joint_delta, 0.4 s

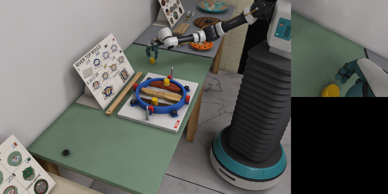R joints 21 48 65 10 -80 72, 400 -699 49, 0 1 -100, 4 -100 -1, 47, tips 15 16 124, 24 78 126, 6 78 126, -10 40 66, -21 39 60. Torso joints 371. Base. Camera 1535 493 970, -53 -59 -61, -74 67 -1

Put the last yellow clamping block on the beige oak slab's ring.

R505490480489517499501t500500500i500500500r500500499l500500500 B500500500
